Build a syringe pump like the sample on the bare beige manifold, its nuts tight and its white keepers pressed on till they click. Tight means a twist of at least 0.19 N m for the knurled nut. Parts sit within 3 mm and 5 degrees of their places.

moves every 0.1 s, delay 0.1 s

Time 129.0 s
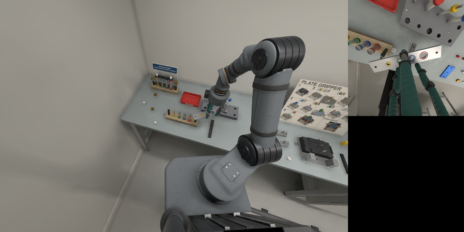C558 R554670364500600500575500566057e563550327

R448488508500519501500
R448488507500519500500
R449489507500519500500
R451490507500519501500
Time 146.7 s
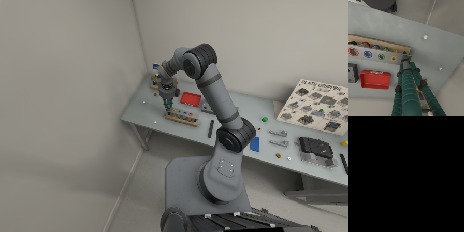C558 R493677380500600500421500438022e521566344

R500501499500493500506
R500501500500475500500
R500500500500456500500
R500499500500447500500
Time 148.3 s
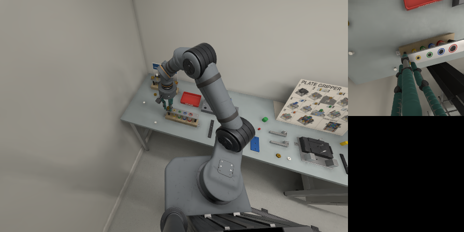C558 R493677380500600500596499527028e521565344

R499500500500446500500
R500500500500446500500
R500500500500446500500
R500500500500446500500
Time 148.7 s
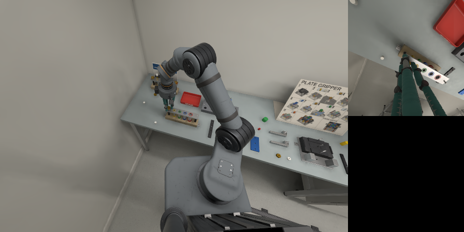C558 R493677380500600500545500589028e521565344

R500500500500446500500
R500500500500446500500e502503499
R500500500500446500500
R500500500500446500500
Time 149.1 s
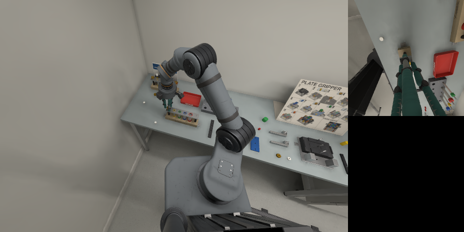C558 R493677380500600500455500589028e521566344

R500500500500446500500
R500501500500446500500
R500500500500446500500
R500500500500446500500
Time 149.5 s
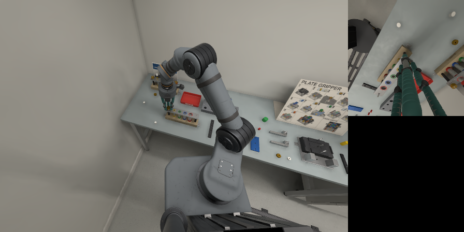C558 R493677380500600500404500528028e521566344

R500500500500450500484
R500500500500467500500
R500500500500491500500
R500500500500521500500
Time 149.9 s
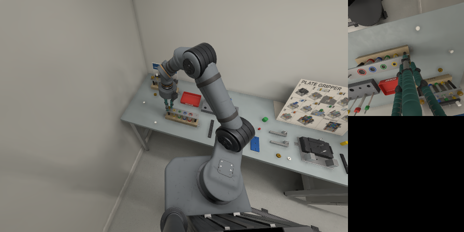C558 R493677380500600499402500480023e521566344

R500500500500544500500
R500500500500553500500
R499500500500554500500e501501499
R499500500500555500500
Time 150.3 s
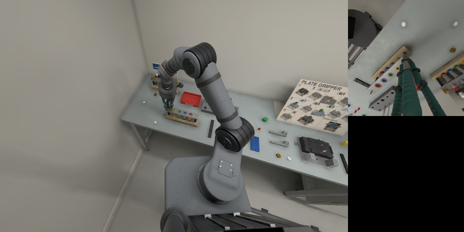C558 R493677380500600500409500542022e521565344

R500500500500555500500
R500500500500554500500
R500499500500554500500
R500499500500554500500
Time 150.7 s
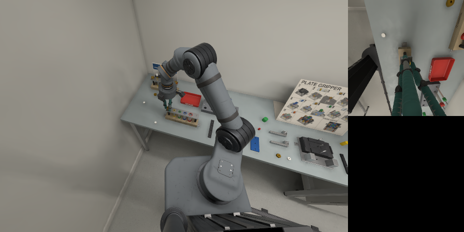C558 R493677380500600500470500595022e521565344

R500499500499555500500e501503501
R500499500499555500500
R500499500500555500500
R500499500500554500500
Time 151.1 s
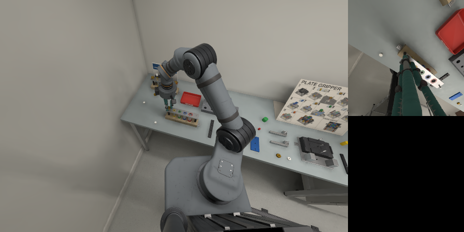C558 R493677380500600500559500581022e521566344

R500499500500554500500
R500499500500554500500
R500499500500554500500
R500499500500555500500
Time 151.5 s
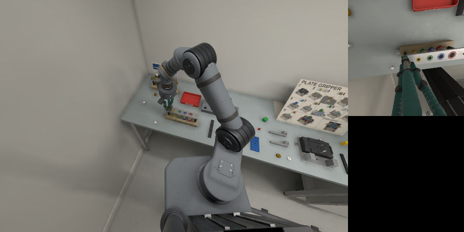C558 R493677380500600500599500511022e521565344

R500499500500555500500e502503499
R500499500499555500500
R500499500500554500500
R500499500500554500500
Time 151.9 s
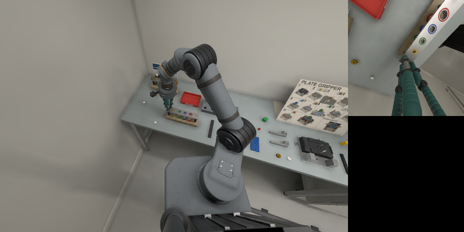C558 R493677380500600500575500434022e521566344

R500499500500554500500
R500499500500555500500
R500499500500555500500
R500499500500554500500
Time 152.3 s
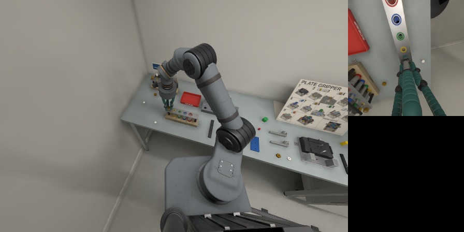C558 R493677380500600500512500401022e521566344

R500499500500554500500
R500499500500555500500
R500499500500551500500
R500499500499531500500
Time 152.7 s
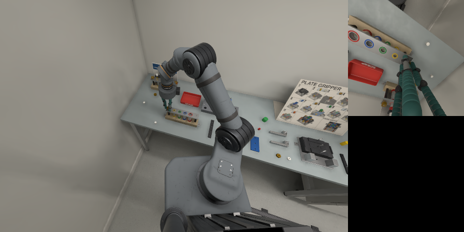C558 R493677380500600500435500424022e521565344

hold
R500499500500501500500
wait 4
R500498500
hold
hold
R500498500500499500515
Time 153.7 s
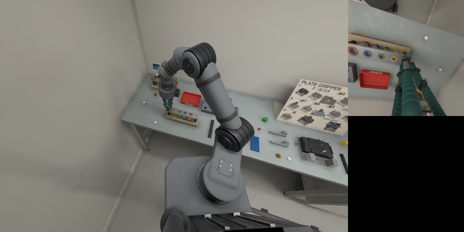C558 R493677380500600500423500437022e521565344

R500498500500495500506
R500498500500476500500e503502498
R500500499500456500500
R501501499500447500500
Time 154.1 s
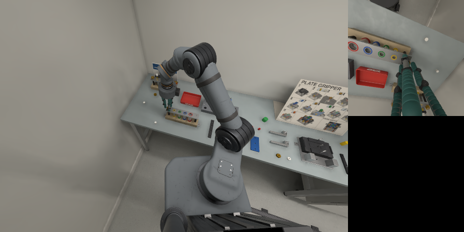C558 R493676380500600500441500419028e521566344

R500500500500446500500
R500500500500446500500
R500500500500446500500
R500500500500446500500
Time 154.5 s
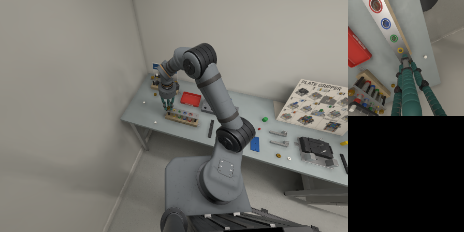C558 R493677380500600500520500402028e521565344

R500500500500446500500
R500500500500446500500
R500500500500446500500
R500500500500446500500
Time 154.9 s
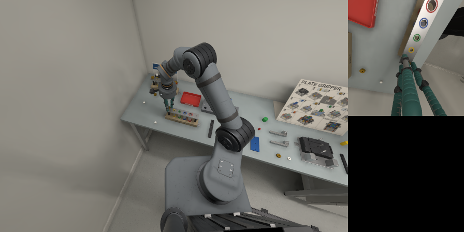C558 R493676380500600500580500440028e521565344

R500500500500446500500
R500500500500446500500
R500501500500446500500
R500501500500446500500e501502500
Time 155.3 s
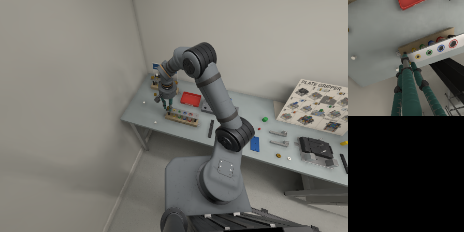C558 R493676380500600500598500518028e521565344

R500500500500446500500
R500499500500446500500
R500500500500446500500
R500501500500446500500
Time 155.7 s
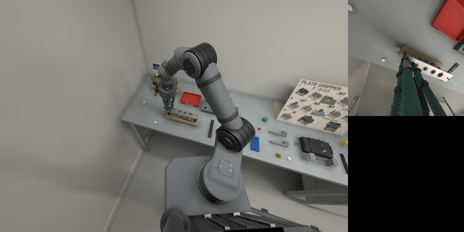C558 R493676380500600500545500590028e521565344

R500500500500446500500
R500500500500446499500
R500500500500446499500
R500500500500446500500
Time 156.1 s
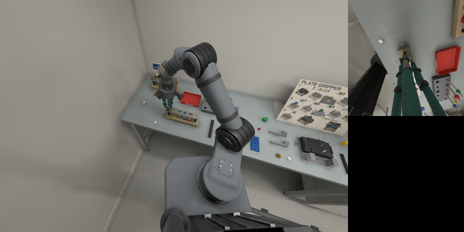C558 R493677380500600500464500593028e521565344

R500500500500446500500e503502498
R501500500500446500500
R500500500500445500500
R500500500500445500500
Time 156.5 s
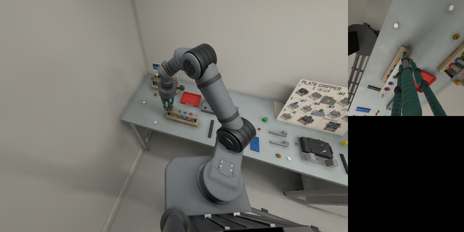C558 R493677380500600500407500537028e521566344

R500500500500449500484
R500500500500468500500
R500500500500492500500
R500500500500521500500
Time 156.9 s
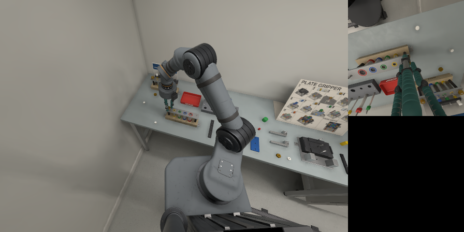C558 R493677380500600500402500478023e521566344

R500500500500544500500
R500500500500553500500
R500500500500554500500
R500500500500555500500
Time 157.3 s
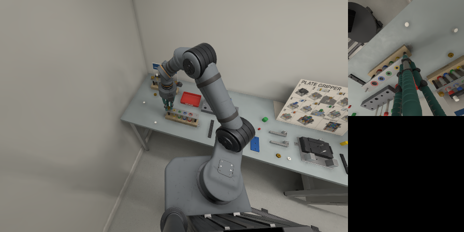C558 R493677380500600500409500541022e521565344

R500500500500555500500e502503499
R500500500500554500500
R500500500500554500500
R500500500500555500500
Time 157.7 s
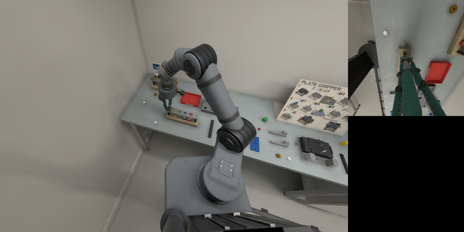C558 R493677380500600500469500595022e521566344

R500500500500555500500
R500500500499554500500
R500500500499554500500
R500500500500555500500
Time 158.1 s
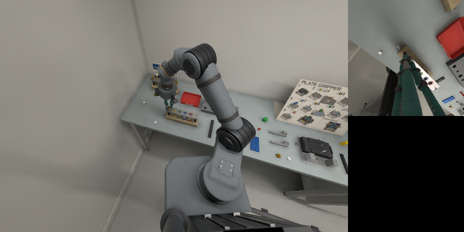C558 R493677380500600500550500587022e521566344

R500499500500554500500
R500499500500554500500
R500499500500554500500e502502499
R500499500500555500500
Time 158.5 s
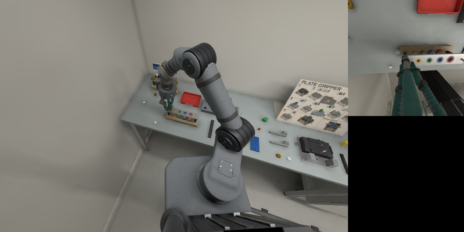C558 R493677380500600500595500532022e521565344

R500499500500554500500
R500499500500555500500
R500499500500555500500
R500499500500555500500
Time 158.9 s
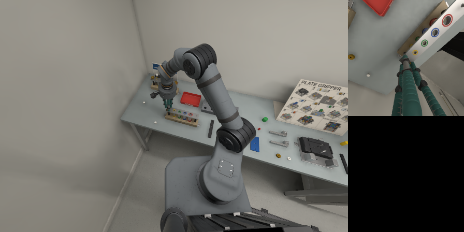C558 R493677380500600500582500442022e521566344

R500499500500554500500
R500499500500554500500
R500499500500554500500
R500499500500554500500
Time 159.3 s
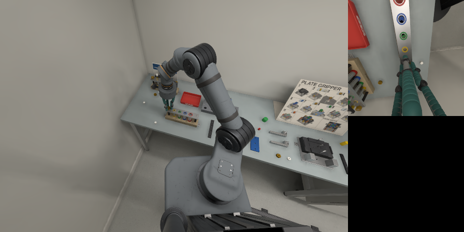C558 R493677380500600500512500401022e521565344

R500499500500555500500e502502499
R500499500500555500500
R500499500500551500500
R500499500500532500500
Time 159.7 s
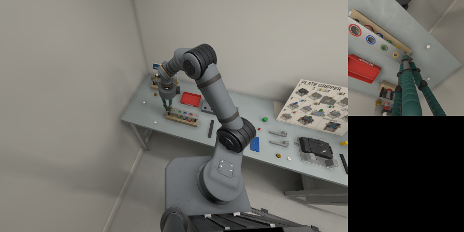C558 R493677380500600500435500424022e521566344

hold
hold
hold
R500499500500499500515
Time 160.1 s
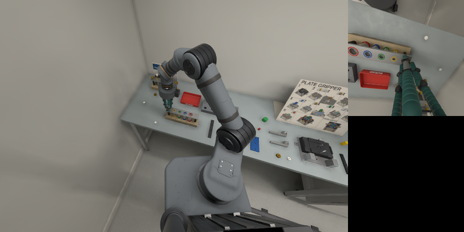C558 R493677380501600500422500437022e521566344

R500499500500494500506
R500499500500476500500
R500500500499456500500
R500501500499447500500
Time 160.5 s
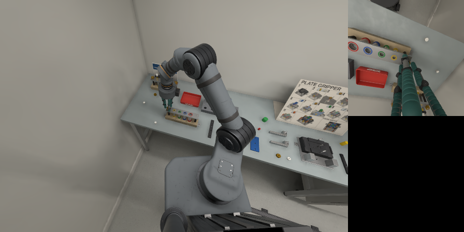C558 R493677380500600500434500425028e521566344

R500501500500446500500
R500500499500446500500
R500500499500446500500
R500500500500446501500
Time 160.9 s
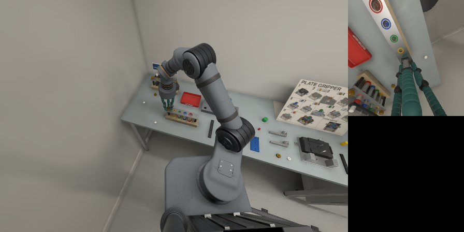C558 R493677380501600500510500400028e521566344

R500500501500446501500
R500500501500446500500
R500500500500446500500e502503499
R500500500500446500500
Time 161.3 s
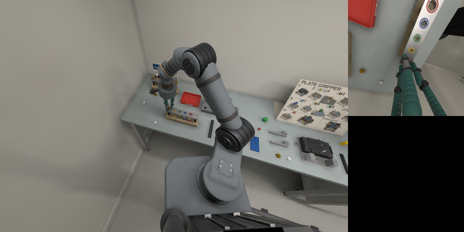C558 R493677380500600500586500448028e521566344

R501500499500446500500
R500500500500446500500
R500500500500446500500
R500500500500446500500
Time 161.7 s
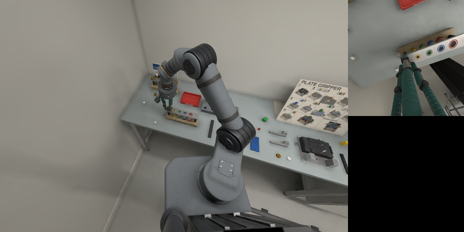C558 R493677380500600500596500528028e521566344

R500500500500446500500
R500500500500446500500
R500500500500446500500
R500500500500446500500
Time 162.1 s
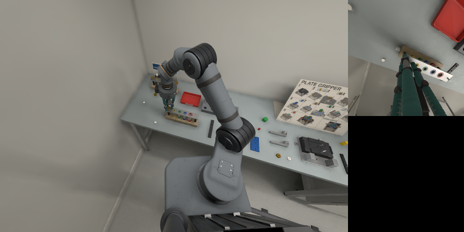C558 R493677380500600500544500590028e521565344

R500500500500446500500
R500500500500446500500
R500500500500446500500
R500500500500446499500
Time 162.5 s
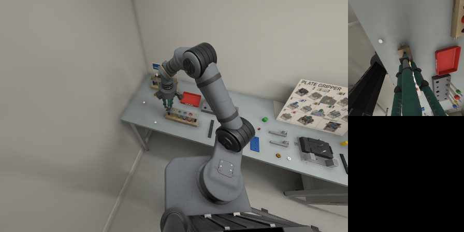C558 R493677380500600500474500597028e521565344

R500501500500446499500e500502499
R499501500500446500500
R500500500500446500500
R500500500500446500500
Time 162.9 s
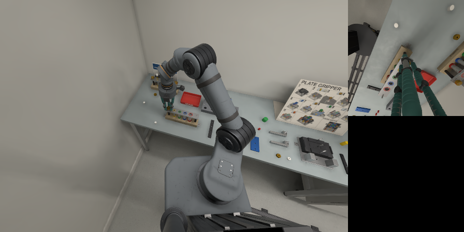C558 R493677380500600500411500546028e521566344

R500500500500450500484
R500500500500468500500
R500500500500491500500
R500500500500520500500
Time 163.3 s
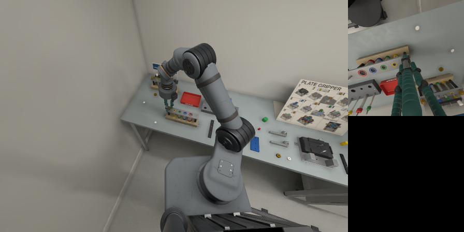C558 R493677380500600500402500479023e521566344

R500500500500544500500
R500500500500553500500e502502499
R500500500500555500500
R500499500500555500500
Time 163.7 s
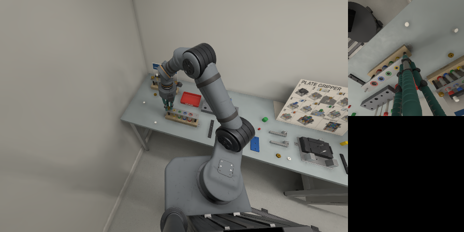C558 R493677380500600500409500541022e521566344

R500499500500555500500
R500499500500555500500
R500499500500554500500
R500499500500554500500
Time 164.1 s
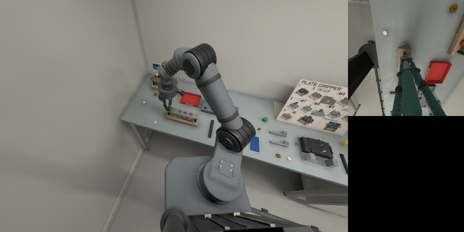C558 R493677380500600500469500595022e521566344

R500499500500555500500
R500499500500555500500
R500499500500554500500e502502499
R500499500500554500500
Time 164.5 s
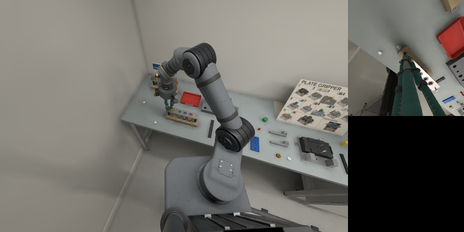C558 R493677380500600500550500587022e521566344

R500499500500554500500
R500499500500555500500
R500499500500555500500
R500499500500555500500
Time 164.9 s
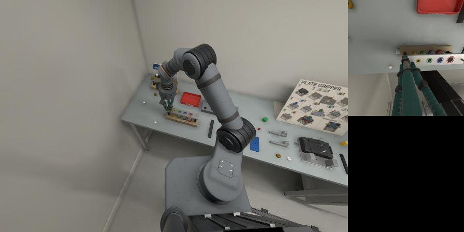C558 R493677380500600500595500532022e521566344

R500499500500554500500
R500499500500554500500
R500499500500555500500
R500499500500555500500
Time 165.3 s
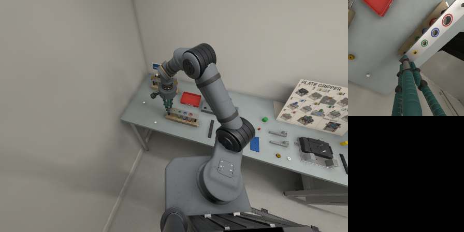C558 R493677380500600500582500442022e521566344

R500499500500554500500e502502499
R500499500500554500500
R500499500500554500500
R500499500500555500500
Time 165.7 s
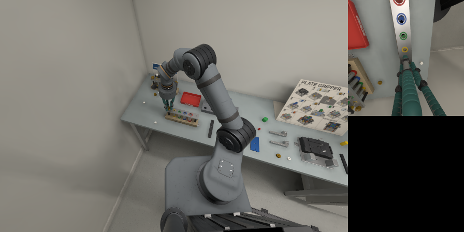C558 R493678380501600500513500401022e521566344

R500499500500555500500
R500499500500554500500
R500499500500550500500
R500499500500532500500
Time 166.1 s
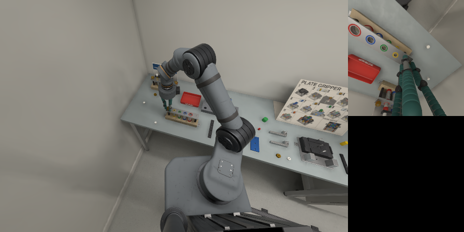C558 R493678380500600500443500418022e521566344

hold
hold
hold
R500499500500499500514
